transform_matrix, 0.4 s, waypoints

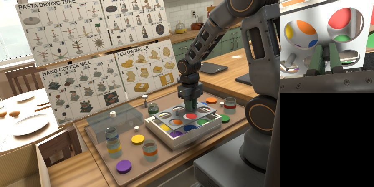R 399 15 112, 0 0 -100, -2 -100 0, 13. Base. Camera -220 528 552, 83 -38 -41, -46 -88 -13
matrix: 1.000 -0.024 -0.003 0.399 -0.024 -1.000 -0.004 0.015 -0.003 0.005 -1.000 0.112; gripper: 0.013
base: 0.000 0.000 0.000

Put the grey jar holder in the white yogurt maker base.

matrix: 1.000 -0.024 -0.003 0.399 -0.024 -1.000 -0.003 0.015 -0.003 0.003 -1.000 0.106; gripper: 0.007
